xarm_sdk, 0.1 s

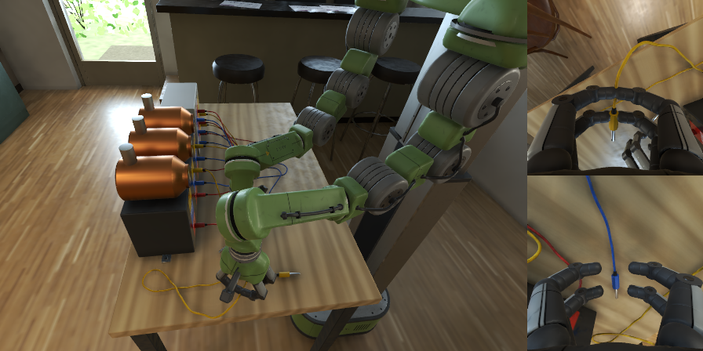R 489 147 35, 3 1 -100, -59 81 -1, 33, tips 19 -24 131, 18 25 130, -18 25 131, -18 -25 131. L 487 337 93, -2 -3 -100, 87 -49 0, 0, tips 18 6 130, 18 -5 130, -18 -13 128, -18 10 128. Base. Camera 519 620 672, -14 -74 -66, -99 13 6
right.set_servo_cartesian([488.8, 146.7, 34.7, -179.7, 1.9, -143.8])
right.set_gripper_position(223)
right.move_thumb(18.7, -24.3, 130.5)
right.move_index(18.4, 24.7, 130.5)
right.move_middle(-18.4, 24.6, 130.5)
right.move_ring(-18.4, -24.6, 130.7)
left.set_servo_cartesian([486.6, 336.9, 93.4, -179.8, 2.1, 61.0])
left.set_gripper_position(0)
left.move_thumb(18.2, 5.6, 129.6)
left.move_index(18.4, -5.1, 129.8)
left.move_middle(-18.4, -12.6, 128.3)
left.move_ring(-18.4, 10.0, 128.5)
base.move(0.0, 0.0, 0.0)

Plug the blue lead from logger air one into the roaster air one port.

right.set_servo_cartesian([490.0, 146.8, 23.7, -180.2, 2.2, -143.1])
right.set_gripper_position(166)
right.move_thumb(18.7, -20.3, 130.5)
right.move_index(18.4, 19.8, 130.4)
right.move_middle(-18.4, 19.5, 130.5)
right.move_ring(-18.4, -19.5, 130.7)
left.set_servo_cartesian([486.9, 336.9, 93.2, -179.7, 2.1, 61.0])
left.move_thumb(18.2, -13.4, 113.3)
left.move_index(18.4, 24.9, 103.5)
left.move_middle(-18.4, 16.2, 107.1)
left.move_ring(-18.4, -19.0, 105.4)
base.move(0.2, 0.0, 0.0)
